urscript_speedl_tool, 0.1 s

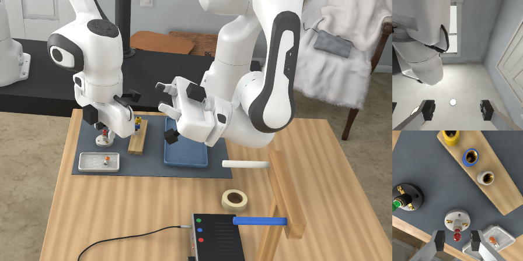R -155 742 989, 1 100 1, 71 0 -71, 35. L -13 581 911, -92 -37 -12, 13 -1 -99, 65. Camera 784, 6 59 81, 99 -11 0

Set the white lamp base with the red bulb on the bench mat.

speedl(in_tool([-0.018, -0.027, -0.168, 0.03, -0.10, -0.17]), a=5) # right
rq_move(143) # right
speedl(in_tool([0.000, 0.000, 0.000, 0.00, 0.00, 0.00]), a=5) # left
rq_move(48) # left
